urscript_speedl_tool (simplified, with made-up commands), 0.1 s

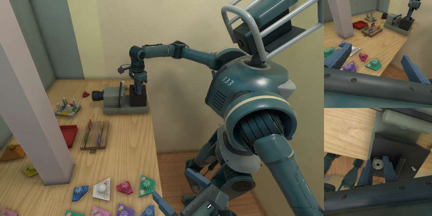R -97 484 790, -1 100 2, -58 -2 82, 22. L 65 423 234, -62 26 74, 78 9 62, 110. Base. Camera 1547, 4 60 80, 100 -7 0

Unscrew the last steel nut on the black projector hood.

right: speedl(in_tool([0.011, -0.005, -0.010, -0.01, 0.01, -0.04]), a=5)
right: rq_move(176)
left: speedl(in_tool([0.000, 0.000, 0.000, 0.00, 0.00, 0.00]), a=5)
left: rq_move(0)
set_base([0.000, 0.000, 0.00])
